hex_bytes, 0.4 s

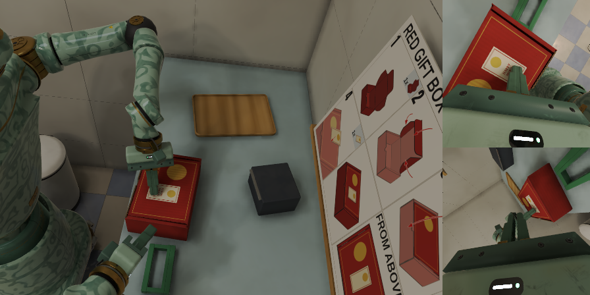R -84 748 362, 41 32 86, -39 91 -15, 6. L -96 831 525, 10 90 -42, -98 1 -22, 0. Base. Camera 919, 7 77 63, 100 -9 0

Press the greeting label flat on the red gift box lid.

7FC80A7FA7F87E67F89448587F470580A80B804A2E800800800
